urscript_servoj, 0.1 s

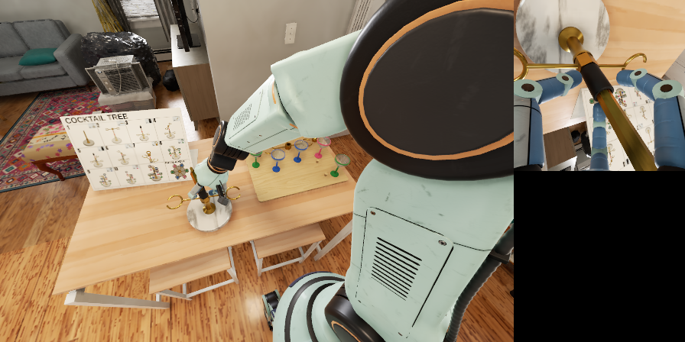R joints -24 11 122 43 27 -83, 395 273 1050, 18 46 -87, 29 82 49, 46, tips 0 -31 146, 27 16 147, -27 16 147. Torso joints 304. Base. Head -16 52. Camera 42 189 1550, 59 -17 -79, -27 -96 0
servoj([-0.4229, 0.1850, 2.1372, 0.7552, 0.4640, -1.4479])
rq_move(172)
set_thumb([0.000, -0.031, 0.146])
set_index([0.027, 0.016, 0.147])
set_middle([-0.027, 0.016, 0.147])
set_torso([0.304])
set_base([0.000, 0.000, 0.0000])
set_head([-0.2781, 0.9078])

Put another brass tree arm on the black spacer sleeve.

servoj([-0.4146, 0.1598, 2.1437, 0.7353, 0.4820, -1.4313])
rq_move(167)
set_index([0.028, 0.016, 0.146])
set_base([0.000, 0.000, 0.0001])
